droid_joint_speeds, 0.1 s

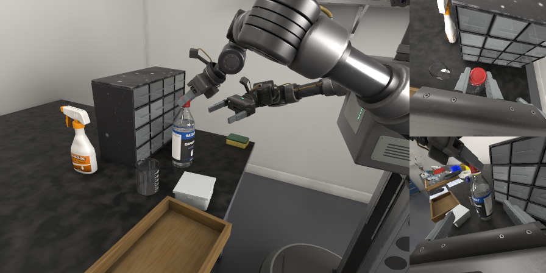R joints 61 24 -67 117 -25 -40 -103, 557 67 203, 58 78 -26, 80 -59 0, 110. L joints 115 28 -101 106 -71 -21 -19, 654 174 263, 69 -6 -72, -8 -100 0, 33. Torso joints 671. Camera 355 843 483, 28 -86 -42, -93 -35 8

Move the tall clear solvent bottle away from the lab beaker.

[-0.24, -0.14, -0.09, -0.43, 0.40, 0.27, -0.51, 0.00, -0.11, -0.05, -0.03, 0.05, 0.01, -0.14, 0.09, 0.99, 0.002]
